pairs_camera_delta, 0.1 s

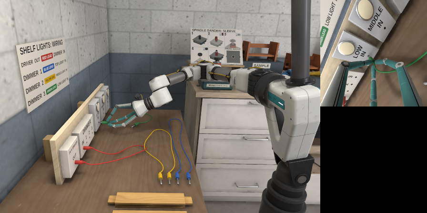R -248 78 1144, -90 42 14, 44 84 32, 9, tips 0 -12 199, 10 5 199, -9 5 200. Base. Camera 529, 3 -94 -35

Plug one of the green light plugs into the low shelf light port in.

position x=-3 y=-1 z=+0 grip=-3 thumb thumb_x=+0 thumb_y=-1 thumb_z=+0 index index_x=+0 index_y=+1 index_z=+0 middle middle_x=+5 middle_y=-3 middle_z=+0 | base forward=+0 left=+0 turn_left=+0.0
